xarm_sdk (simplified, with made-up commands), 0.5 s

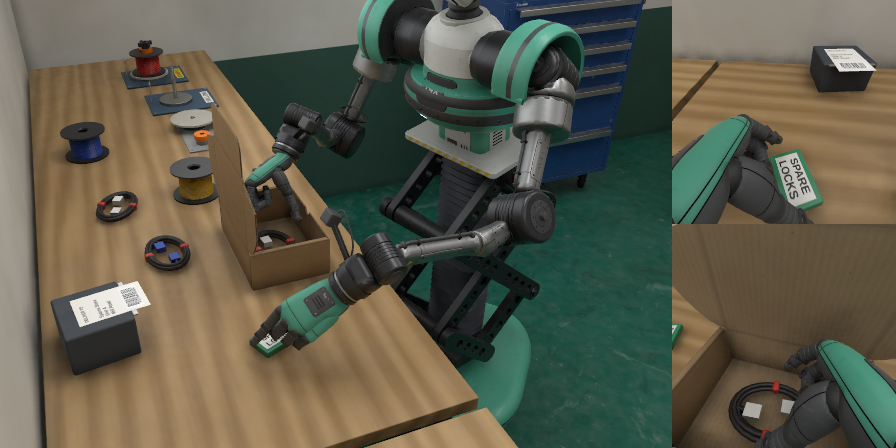R 530 -39 69, 18 50 -85, 94 -33 0, 62, tips 15 -6 124, 16 96 126, 6 45 64, -10 42 56, -22 41 52. L 680 216 41, 5 -59 -80, -100 -9 1, 67, tips 15 11 124, 16 -100 126, 6 -44 74, -10 -41 66, -21 -39 60. Base. Camera 1146 956 768, -53 -67 -52, -79 62 0
right.set_servo_cartesian([529.7, -38.8, 68.6, 179.9, -32.2, 70.8])
right.set_gripper_position(545)
right.move_thumb(14.8, -6.1, 124.5)
right.move_index(16.1, 96.4, 126.4)
right.move_middle(6.4, 44.5, 64.3)
right.move_ring(-9.9, 42.5, 56.3)
right.move_little(-21.9, 40.8, 51.6)
left.set_servo_cartesian([679.6, 215.9, 41.1, 179.5, -36.4, -84.5])
left.set_gripper_position(595)
left.move_thumb(15.2, 10.5, 123.6)
left.move_index(15.5, -99.6, 125.6)
left.move_middle(6.0, -43.7, 73.8)
left.move_ring(-9.7, -40.6, 66.1)
left.move_little(-21.5, -38.8, 59.7)
base.move(0.0, 0.0, 0.0)

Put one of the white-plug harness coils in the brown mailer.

right.set_servo_cartesian([485.1, -124.7, 110.6, 181.5, -31.1, 66.1])
right.set_gripper_position(626)
right.move_thumb(14.8, -12.0, 123.4)
right.move_index(15.0, 104.9, 124.2)
right.move_middle(6.4, 43.3, 73.0)
right.move_ring(-9.8, 40.4, 65.6)
right.move_little(-21.4, 39.3, 56.6)
left.set_servo_cartesian([684.3, 201.6, 10.0, 179.7, -36.4, -84.4])
left.set_gripper_position(340)
left.move_thumb(15.3, -4.8, 124.8)
left.move_index(15.2, -89.5, 125.4)
left.move_middle(6.0, -43.7, 74.6)
left.move_ring(-9.7, -40.7, 65.8)
left.move_little(-21.3, -38.7, 59.6)
base.move(-0.1, -0.1, 0.0)
